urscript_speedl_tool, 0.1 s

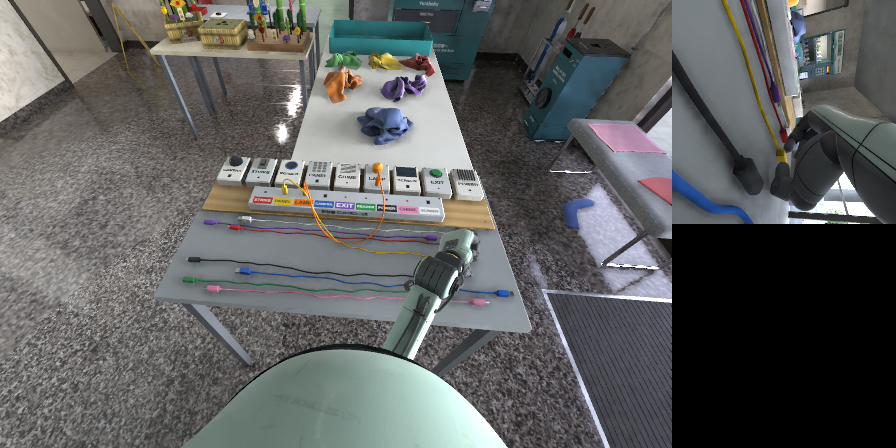R 364 668 418, 70 71 5, 12 -19 98, 9, tips 22 37 128, 23 77 131, 8 52 89, -14 48 80. Base. Camera 678, 0 77 63, 100 0 0

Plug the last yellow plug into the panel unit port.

speedl(in_tool([0.001, -0.022, 0.002, 0.16, -0.34, -0.21]), a=5)
rq_move(235)
set_thumb([0.000, 0.000, 0.000])
set_index([0.000, 0.000, 0.000])
set_middle([0.000, 0.000, 0.000])
set_ring([0.000, 0.000, 0.000])
set_base([0.000, 0.000, 0.00])
